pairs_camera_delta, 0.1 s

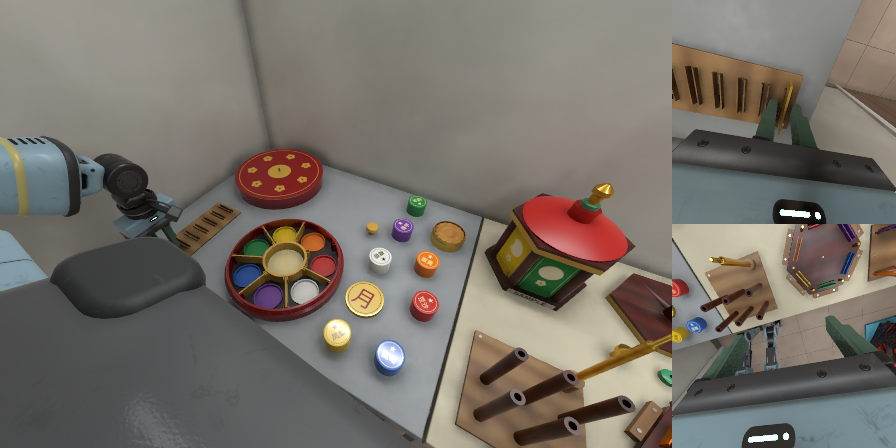R 401 183 182, 0 69 73, 83 41 -38, 110. L -409 55 657, 0 70 72, -49 62 -61, 20. Base. Head 34 46. Camera 540, 0 -69 -72

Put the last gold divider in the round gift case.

L: position x=+0 y=+0 z=+0 rotation rx=+0.0 ry=+0.3 rz=+0.4 grip=-20 | head pan=-0.1 tilt=+0.0
